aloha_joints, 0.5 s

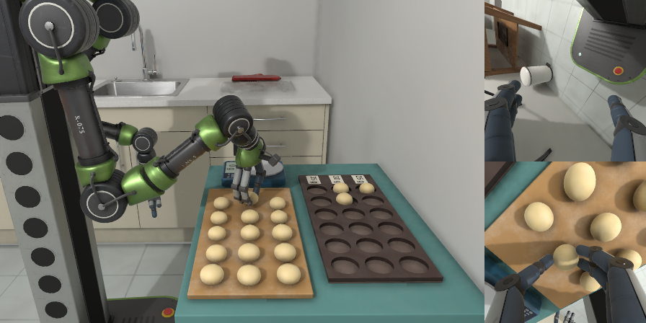R joints -1 -1 128 31 -98 141, 451 -157 895, 0 0 -100, -60 -80 0, 32, tips 0 -25 145, 12 24 147, -12 24 147. L joints -4 -52 126 0 -74 -71, 147 129 713, 16 -63 -76, -19 74 -65, 126, tips 0 75 145, 12 -74 147, -12 -74 147. Torso joints 577. Base. Camera 383 -1051 1351, 5 93 -38, 100 -6 -2
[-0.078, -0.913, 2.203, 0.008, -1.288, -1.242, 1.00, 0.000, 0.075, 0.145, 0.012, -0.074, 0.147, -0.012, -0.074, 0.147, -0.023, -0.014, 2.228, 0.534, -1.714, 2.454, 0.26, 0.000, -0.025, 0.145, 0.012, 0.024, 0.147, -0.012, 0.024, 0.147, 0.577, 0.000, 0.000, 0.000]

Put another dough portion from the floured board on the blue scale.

[-0.078, -0.913, 2.203, 0.008, -1.288, -1.242, 1.00, 0.000, 0.075, 0.145, 0.012, -0.074, 0.147, -0.012, -0.074, 0.147, -0.262, 0.131, 2.189, 0.418, -1.727, 2.661, 0.12, 0.000, -0.018, 0.143, 0.012, 0.019, 0.145, -0.012, 0.018, 0.145, 0.577, 0.000, 0.000, 0.000]
